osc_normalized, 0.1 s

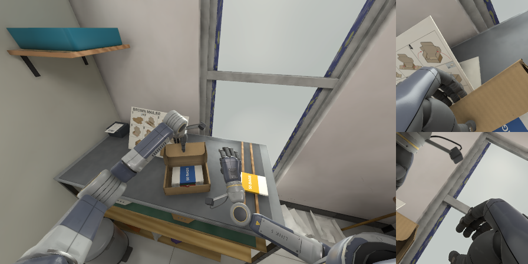R 515 -163 1051, 94 -2 -34, 34 0 94, 30, tips 15 24 124, 21 69 125, 4 69 125, -13 70 121, -28 72 110. L 617 9 1027, -9 0 -100, -100 2 9, 36, tips 15 -22 124, 21 -73 125, 4 -74 125, -13 -74 122, -28 -76 109. Base. Camera 119 -11 1511, 78 -9 -62, -11 -99 0

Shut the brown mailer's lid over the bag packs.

[-0.030, -0.105, 0.012, 0.000, 0.000, 0.000, 0.38, 0.000, 0.000, 0.000, 0.000, 0.000, 0.000, 0.000, 0.000, 0.000, 0.000, 0.000, 0.000, 0.000, 0.000, 0.000, 0.000, 0.000, 0.000, 0.000, 0.000, 0.000, 0.24, 0.000, 0.000, 0.000, 0.000, 0.000, 0.000, 0.000, 0.000, 0.000, 0.000, 0.000, 0.000, 0.000, 0.000, 0.000, 0.000, 0.000, 0.000]
